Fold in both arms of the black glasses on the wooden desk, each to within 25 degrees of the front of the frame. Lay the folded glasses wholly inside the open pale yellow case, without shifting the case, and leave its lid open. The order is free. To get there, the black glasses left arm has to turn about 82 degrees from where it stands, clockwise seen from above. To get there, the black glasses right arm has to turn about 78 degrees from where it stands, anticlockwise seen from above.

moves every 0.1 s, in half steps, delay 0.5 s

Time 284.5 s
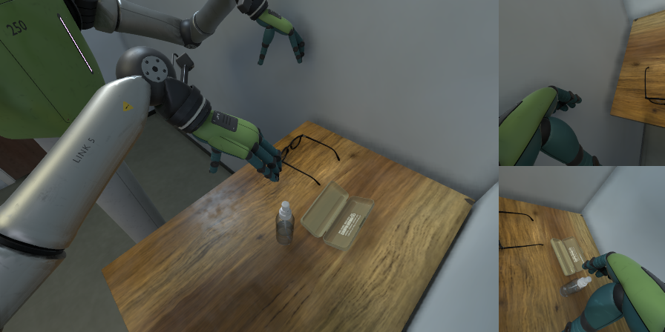C546 R488582329499600500600501494096t515488623i521606624m504606625r487607622l472604602e419558260 L516576432500600500400500507096t515512623i521394624m504394625r487393622l472396602e439569489

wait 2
Li501500500r500511501l500502501
Li502500500m501500500r500542494l502524507
Li502500500m502500500r502563467l506554496
Lr503549448l507560468
Lr502521458l505536455
Ll501510466
hold
Lr500500498l500498495
Rt507504501i500503499m500501500 Lr500500498l500499497
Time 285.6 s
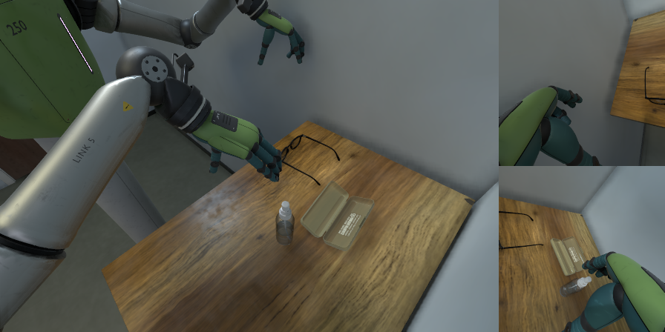C546 R488582329499600500600501494096t515488623i521606624m504606625r487607622l472604602e419558260 L516576432500600500400500507096t515512623i523395624m505394625r488440612l474425609e439569489

Rt537527501i501509496m500509499r500504499 Lr500500498l501500498
Rt557557487i503525486m500522495r499513495l497504497 Lr500500498
Rt548581466i505530479m500538483r497528485l494509493
Rt508585454i504527478m500534480r496530480l490516486
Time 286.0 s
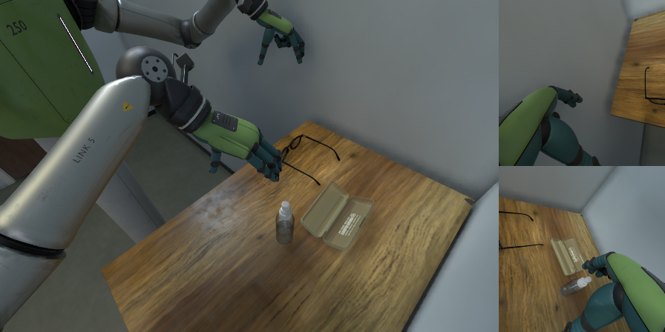C546 R488582329499600500600501494096t515488623i521606624m504606625r487607622l472604602e419558260 L516576432500600500400500507096t515512623i523394624m506394625r490461570l478462563e439569489

Rt485559465i503515485m501521484l491516485 Lr500499499
Rt481530481i501505495m501508492r498509492l495507493
Rt489509495i501503497m500501499l498502497
Rt495497506i501494506m500476516r500488510l499498501
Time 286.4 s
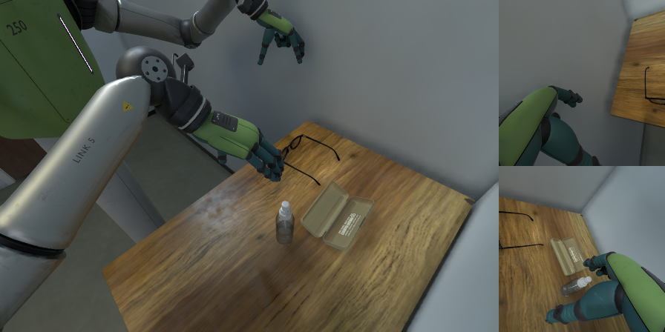C546 R488582329499600500600501494093t541503625i522611622m504613625r487609621l472605602e419558260 L516576432500600500400500507096t515512623i523394624m506394625r490461568l479461560e439569489

Rt492489514i502485512m500419518r503439521l502475513
Rt485483516i502476517m501394478r506402492l511434504
Rt477483511i502483511m501423442r506416449l516424470
Rt482488507i501489506r503461440l511453450
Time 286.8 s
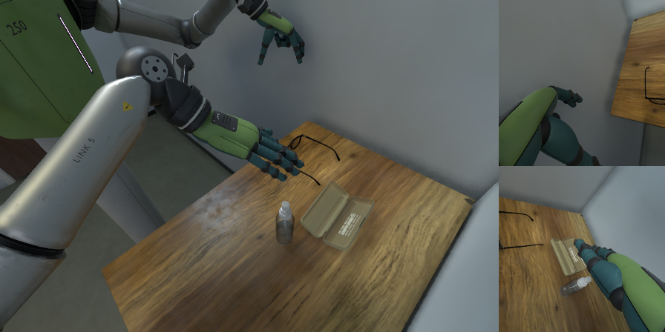C546 R488582329499600500600501494033t565597578i526639602m504651604r483641601l462619590e419558260 L516576432500600500400500507096t515512623i523394624m506394625r490460567l479461560e439569489

Rt491492503i500492503l506488462
Rt498498499m500500494l502501486
Rt500498500m500501497l501501496 Li500502501
R509498501500496500500t500499500 L501506491500504500500t500494501i500509501m500506500
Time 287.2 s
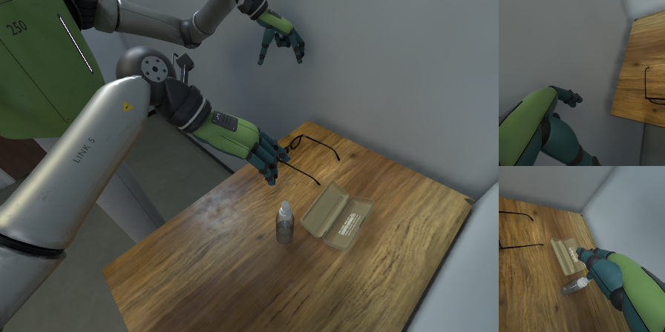C546 R488582329499600500600501494000t550591589i528624614m505568618r487577619l467585606e419558260 L516576432500600500400500507096t515512623i523394624m506394625r490460567l479461560e439569489

R522496500500488500500 L501514476500510500500t500489501i500514501m500512500
R537494500497480499500 L502526458500516500500t500488501i501512500m500512500
R548492500497472499500 L503534445500522500500t500487500i501510500m500512500
R555490502497470499500 L503538438500526500500t500488500i500511500m500512500
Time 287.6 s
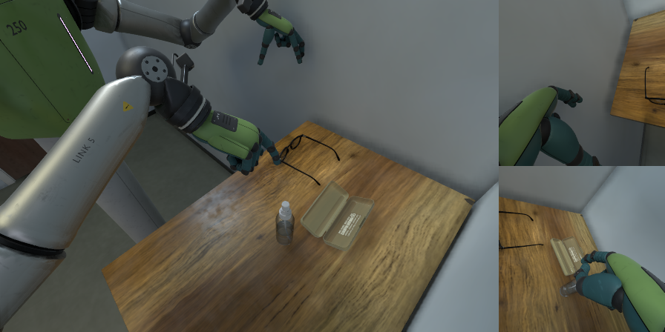C546 R488582329499600500600501494000t533579595i529611621m505540566r490538559l477537556e419558260 L516576432500600500400500507096t515512623i523394624m506394625r490460567l479461560e439569489

R556490501497470499500 L504538436500528500500t500487500i500511500m500512500
R556490501497468497500 L504540436500526500500t500488500i500511500m500512500
R556490501497468497500 L504538436499526498500t500489500i500512500m500512500
R557490503497468497500 L502540436499526498500t500490500i500512500m500512500
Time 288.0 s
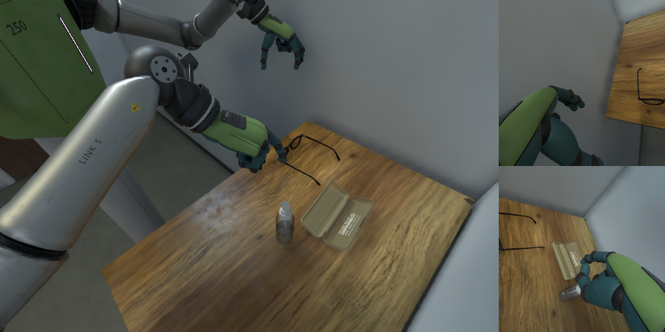C546 R492581329500600499600501503000t533578595i529610621m505541564r490538559l478538555e421558261 L516579427500600500401500514080t515502624i523408626m506405625r490460566l479461560e440570487

R556492501499470498500 L503540438500526500500t500491500i500506500m500505500
R556490501499468498500 L502542436500526500500t500497500i500504500m500505500
R556490501497468497500 L504544440499524498500t500497500m500504500
R556490501497468497500 L502552447498522501500t500497499i500503499m500503499r500500499
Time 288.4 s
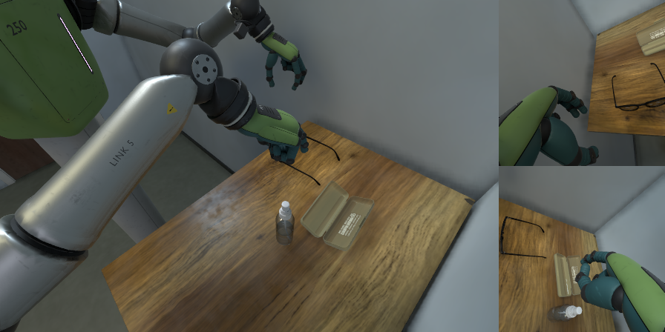C546 R504579329500600497597500526000t533578595i529610621m505541564r490538559l478538555e425556264 L517587414500600500406500534050t515486624i524422626m506420625r490460567l479461560e442574480

R556492501497470499500 L504560455500520500500t501485496i499508497m500507497r500500497l500499498
R548492500497474499500 L502552467499514498500t500498500i500501500m500501500r500500499l500499500
R535492501497480497500 L500542478499508498500t501493498i499503499m500504499r500500499l500500499
R522496500499488498500 L499526487500504500500t499506502i500495502m501497502r500500501l500500501
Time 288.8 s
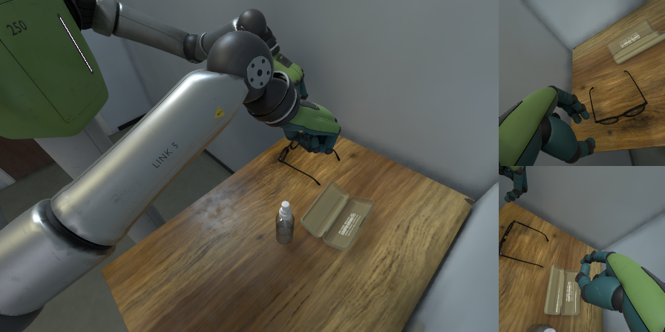C546 R516577329502600496589500546000t533578595i529610621m505541564r490538559l478538555e432554269 L517595401500600500413500550030t515476624i524432626m506430625r490460567l479461560e444577473

L500512496500502500500i500496501r500500501
Lm500497501l500500501
hold
L500498500
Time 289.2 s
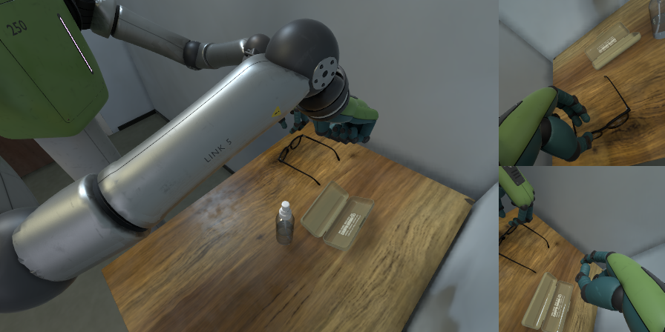C546 R528575330504600494576501565000t533578595i529610621m505541564r490538559l478538555e440551277 L518607390500600500422500563014t516467622i523439624m506436624r490460565l479461559e444580466

L500506500
L501520497500502500500
L501532497
L499538498498502501500t500499500i500501500
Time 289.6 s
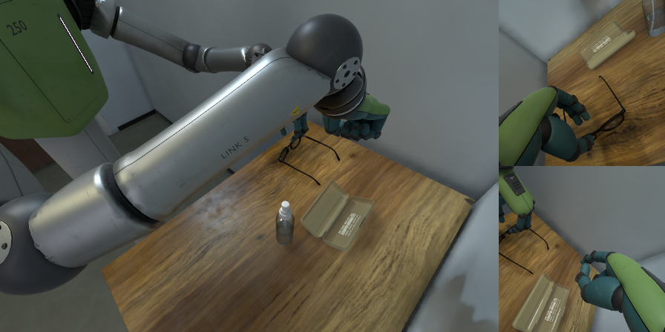C546 R532575330505600494570501571000t533578595i529610621m505541564r490538559l478538555e442550279 L518612388500600500424500565023t515472624i523434626m506434625r490460566l478461560e444582465

L500534500t501498500
L500524500500500500500t501491498i500504499m500504499r500500499l501500499
L500512500t500497500i500503500m500503500r500500501l501500500
Lt500495499i500503499m500502499r500500499
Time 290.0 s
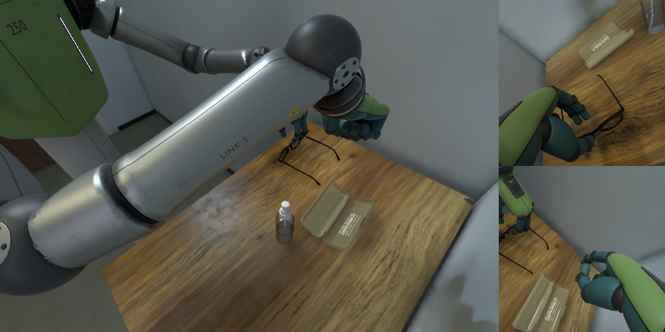C546 R532575330505600494570501571000t533578595i529610621m505541564r490538559l478538555e442550279 L518615387500600500425500566024t515473624i523434626m506434625r490460566l478461560e444582465

Lt501488496i499507498m500506498r500500498l500500498
Lt500498500i500504500m500504500r500500501l500501500
Li501501501r500500501l500500501
Lt499504502i501501501m500502501
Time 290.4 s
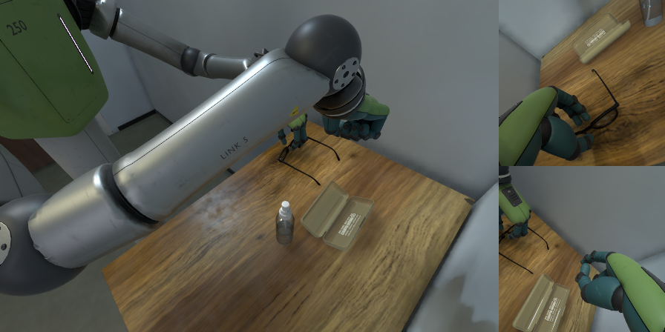C546 R532575330505600494570501571000t533578595i529610621m505541564r490538559l478538555e442550279 L518621387500600500425500567016t515468624i523436625m506436625r490460566l479461559e442584464

Lt500500501i500504500m500504500
Lt500498500m500504500
Lt500497500i500504500m500504500
Lt500497500i500504500m500504500
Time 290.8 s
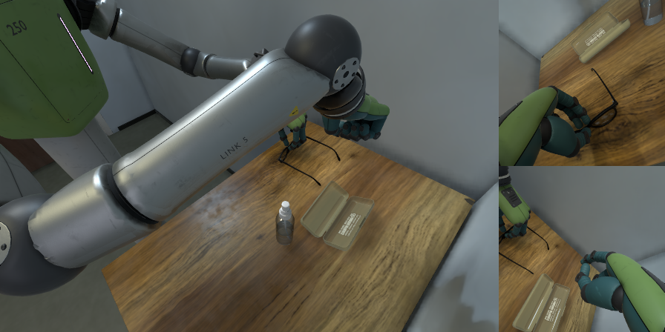C546 R532575330505600494571501571000t533578595i529610621m505541564r490538559l478538555e442550279 L518621387500600500425500566005t516462623i523441625m506441624r490460566l479461559e442585464

Lt500501500i500504500m500504500
Lt501494498i499502499m500502499l500500499
Lt502484494i498506497m500505497r500500497l500500497
Lt503475489i498509495m499508494
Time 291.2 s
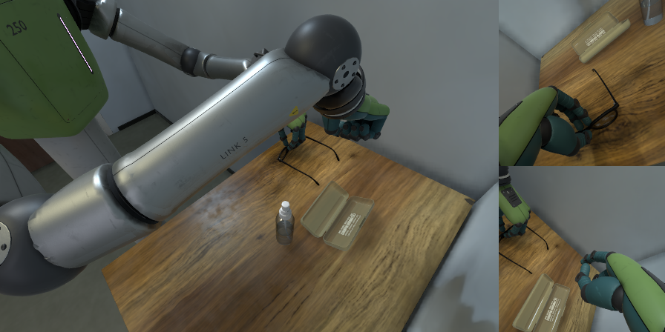C546 R532575330505600494571501571000t533578595i529610621m505541564r490538559l478538555e442550279 L518621387500600500425500566004t515463624i524444625m506444625r490460566l479461560e442585464

Li498510495m499510494r500500497l501500497
Li497511495r500500497l501499498
Lt502478491r500500497l501499498
Lr500500497l500500498
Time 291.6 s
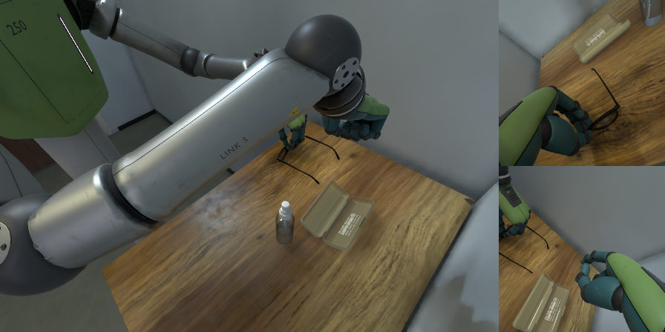C546 R532575330505600494571501571000t533578595i529610621m505541564r490538559l478538555e442550279 L518621387500600500425500566001t515463624i523447625m506447625r490460566l479461559e442585464

Lr500500497l500500498
hold
R501502502500498500500 L500496500r500499498l500499498
R497506514499492498500 L500476500
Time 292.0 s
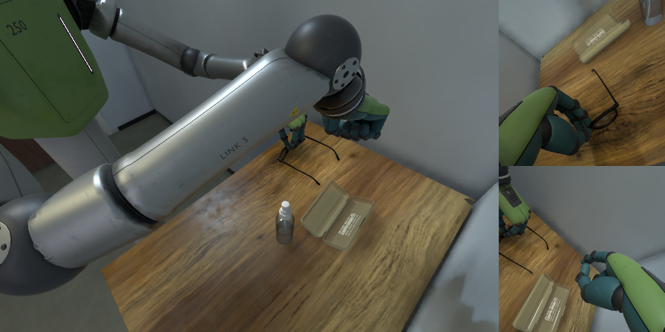C546 R532575330505600494571501571000t533578595i529610621m505541564r490538559l478538555e442550279 L518621387500600500425500566000t515460623i523446625m506447624r490460562l479460556e442585464

R492512527499486498500 L499452498
R488518539497480499500 L495430493499502498500r499499499l500499499
R487524548497476499500 L485422484497508499500
R485528554499474498500 L467434466494516496500
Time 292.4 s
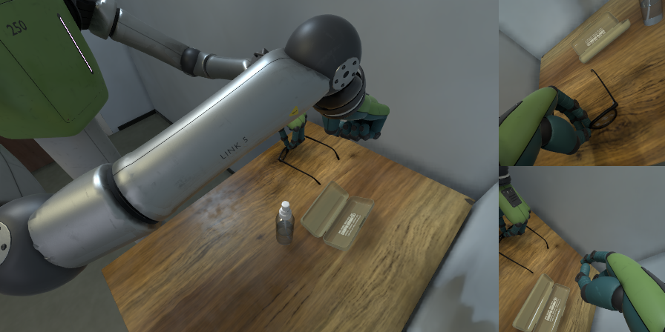C546 R532575330505600494570501571000t533578595i529610621m505541564r490538559l478538555e442550279 L518621387500600500425500566000t515460623i522446625m506447624r490460559l479460553e442585464

R486534551500474500500e507512517 L450456447493524492500t502479491r500499499e503496501
R485548549500476500500 L440474436490528491500
R488554539499480498500 L444488441491528493500
R490548530499484498500 L452494450491524495500
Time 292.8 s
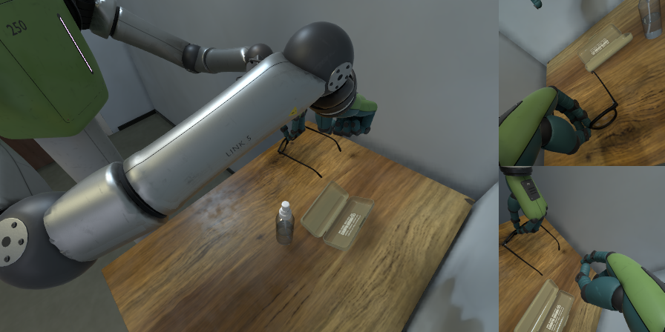C546 R530578336507600493561501579000t533578595i529610621m505541564r490538559l478538555e442552281 L517609386501600499426501567000t515460623i522446625m506447624r490459557l478459552e444582465

R494534517500490500500 L467496466494516496500
R497518510 L484498483
L496500495498502501500
hold
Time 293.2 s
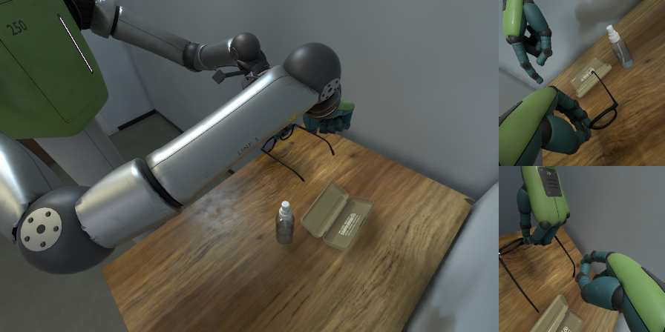C546 R527587347509599494545501589000t533578595i529610621m505541564r490538559l478538555e444555285 L506601375506600492440510579000t515460623i522446625m506447624r490458556l478458551e445581465

L501500502
hold
hold
R500510500
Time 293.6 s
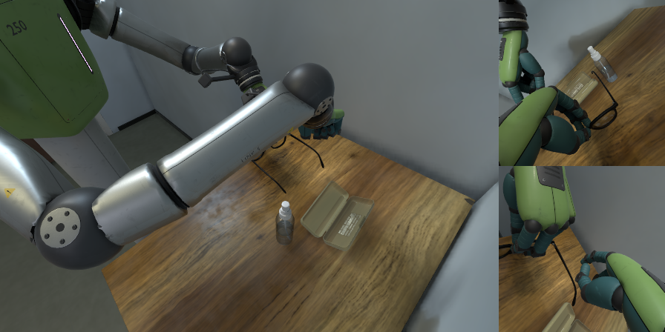C546 R526593351510599495540501592000t533578595i529610621m505541564r490538559l478538555e444559288 L500600368507599488448514585000t515460623i522446625m506447624r490458556l478458551e444583463

R500528500
R494540496503500501500
R487540488
R474530478
R462514470
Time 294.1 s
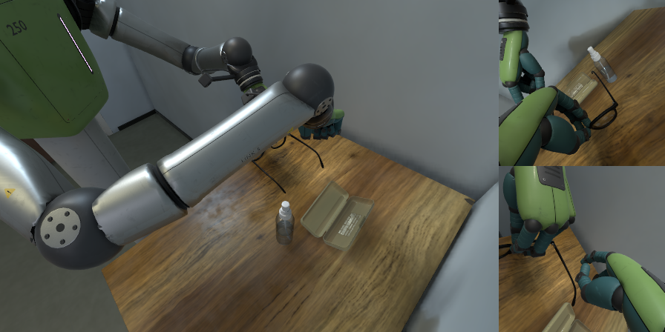C546 R526593351510599495540501592000t533578595i529610621m505541564r490538559l478538555e444559288 L500600368507599488449514585000t515460623i522446625m506447624r490458556l478458551e443583463

R454504467
R449502471
R447502481
R445502488
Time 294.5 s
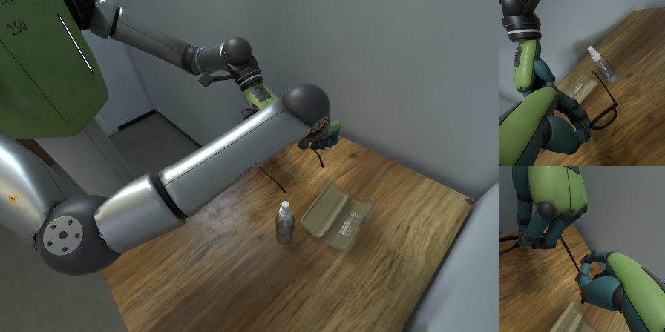C546 R525600350509600496540500592000t533578595i529610621m505541564r490538559l478538555e441563287 L500600368507599488448514585000t515460623i522446625m506447624r490458556l478458551e443583463

R445504497
R444506505e468500470
R452504509 Lt501479491r500499499
R467502509
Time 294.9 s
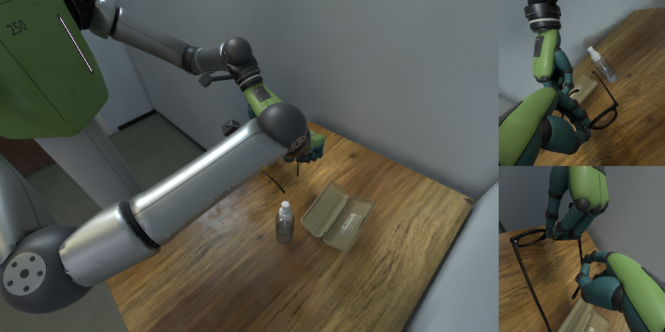C546 R515602344510599496540500592000t533578595i529610621m505541564r490538559l478538555e433565277 L500600368507599488449514585000t515460623i522446625m506447624r490458556l478458551e443583464

R482498503
R498490490
R497482477506498498500
R485476463513498495500
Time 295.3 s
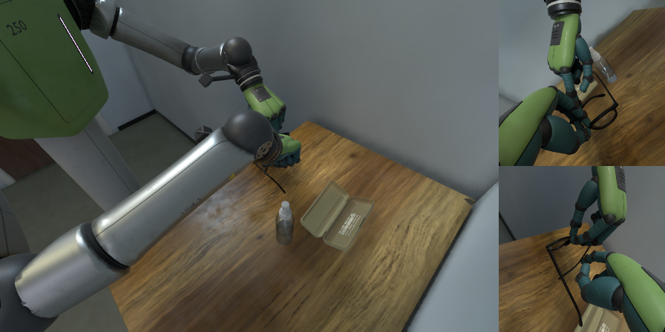C546 R503603343509599496540500592000t533578595i529610621m505541564r490538559l478538555e426566270 L500600368507599488449514585000t515460623i522446625m506447624r490458556l478458551e443583463

R470480454517498493500
R462488453519498492500
R461504457517498493500
R466522464513498495500
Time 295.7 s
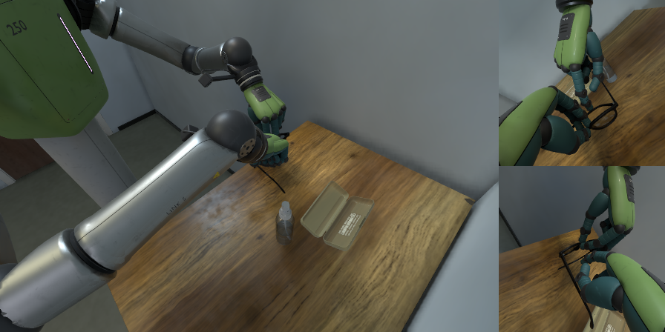C546 R498602343509600496540500592000t533578595i529610621m505541564r490538559l478538555e423566267 L500600368507599488448514585000t515460623i522446625m506447624r490457556l478458551e443583463

R488534481
R516536502502500499500
R533526523
R539512538
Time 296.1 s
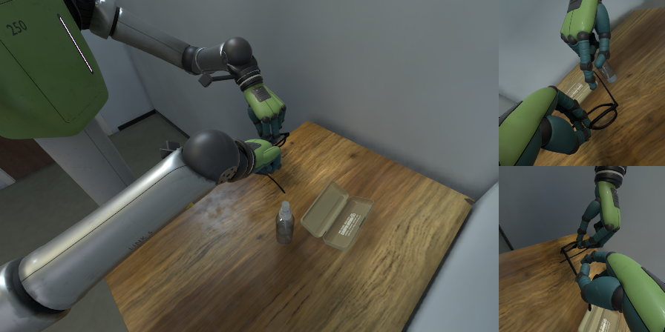C546 R493598334514599508538487592000t533578595i529610621m505541564r490538559l478538555e412564259 L500600368507599488449514585000t515460623i522446625m506447624r490457556l478458551e443583464

R532502547500500500500
R518502555
R506504547
R499502530
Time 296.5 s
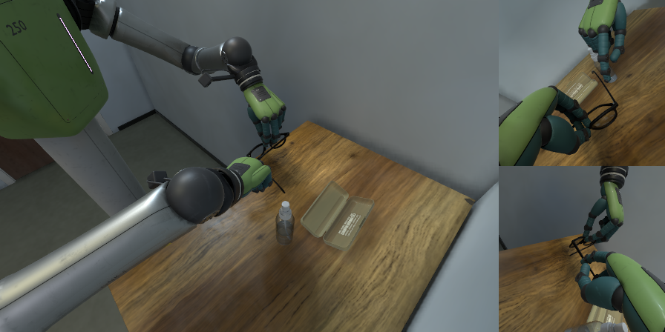C546 R490604330517598514537481591000t533578595i529610621m505541564r490538559l478538555e405566256 L500600368507599488448514585000t515460623i522446625m506447624r490457556l478458551e443583464

R498500516
hold
R500500500
R502496495
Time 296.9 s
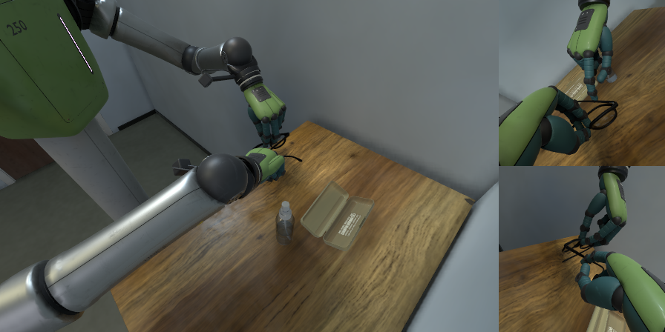C546 R497606340516598514537481591000t533578595i529610621m505541564r490538559l478538555e413570263 L500600368507599488448514585000t515460623i522446625m506447624r490457556l478458551e443583463

R505492491
R508488488
R507488491 Lt501479491i499511496m499511495
R504494494
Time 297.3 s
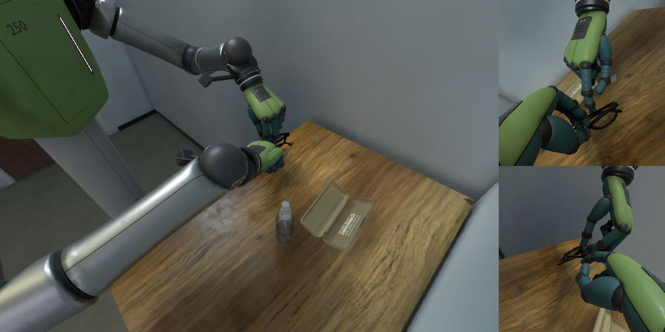C546 R497606345517598514537481591000t533578595i529610621m505541564r490538559l478538555e415571265 L500600368507599488449514585000t515460623i522446625m506447624r490457556l478458551e443583463

hold
hold
R498498496 Li498509496
R492482480501500502500
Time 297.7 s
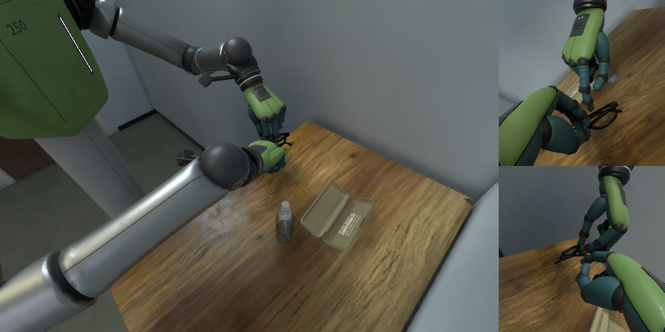C546 R497605344517598514537481591000t533578595i529610621m505541564r490538559l478538555e415570265 L500600368507599488448514585000t515460623i522446625m506447624r490457556l478458551e443583463

R483464457502502504500 L503500497
R478458440500506506500e471462460 L513502484499496498500
R477464432499512507500 L528506469496492495500
R480470424497516508500 L545510452493488494500
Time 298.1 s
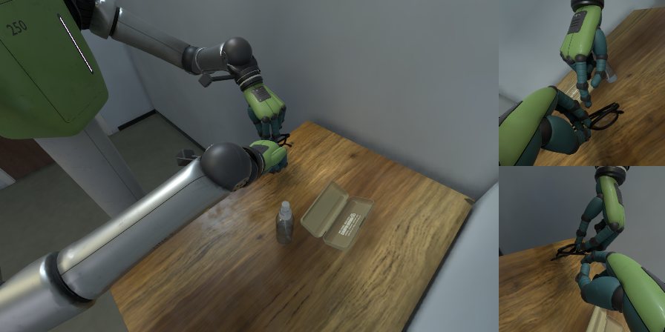C546 R498604342517598514537481591000t533578595i529610621m505541564r490538559l478538555e416570264 L500600368507599488448514585000t515460623i523447625m506446625r490457556l478458551e443583463

R479474422497520508500 L556512441493484494500
R480476419497522508500 L560512435493482492500
R479478422495522509500 L562514434493482492500
R483482438496518506500 L561514437493482492500
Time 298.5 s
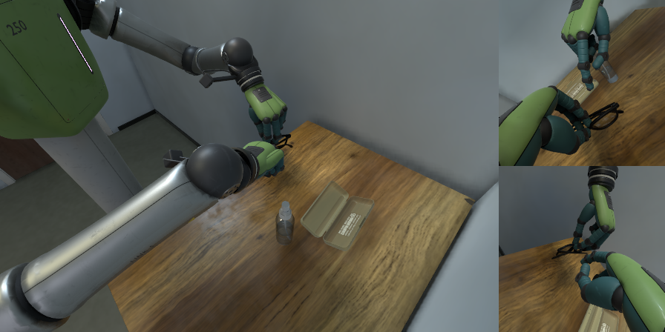C546 R495598334514598514539481590000t533578595i529610621m505541564r490538559l478538555e411565259 L502600367508599488448515584000t515460623i523447625m506446625r490457556l478458551e444583462

R491488456497512503500 L561514437492482490500
R495494478499506503500 L560516435492484490500
R500498494 L555522439493484492500e518468437
L544526454495486493500e519464458
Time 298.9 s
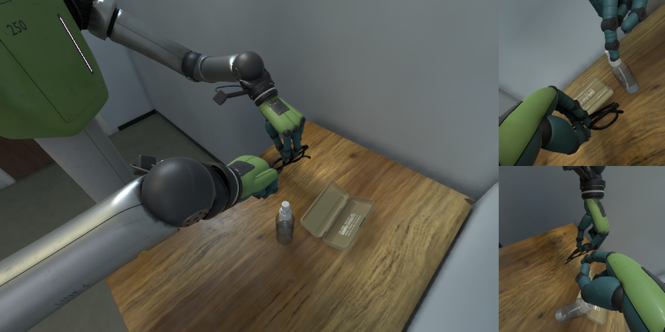C546 R491592319511599510551485585000t533578595i529610621m505541564r490538559l478538555e401557250 L512602356512598484441520578000t515460623i523447625m506446625r490457556l478458551e447583449

L529526471496492495500e513476473
L514516486497496497500e506490487
L505506496
hold
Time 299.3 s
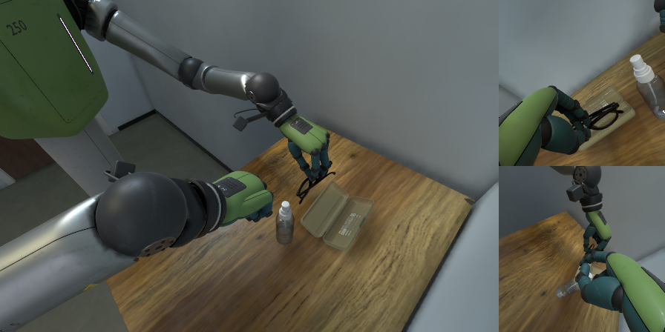C546 R488589307508599507561489578000t533578595i529610621m505541564r490538559l478538555e395552247 L525605342520596481432527568000t515460623i523447625m506446625r490457556l478458551e449581432

hold
L498512496502500495500e502498499
L499526492504500490500e504496498
L499536492505502491500e503494497
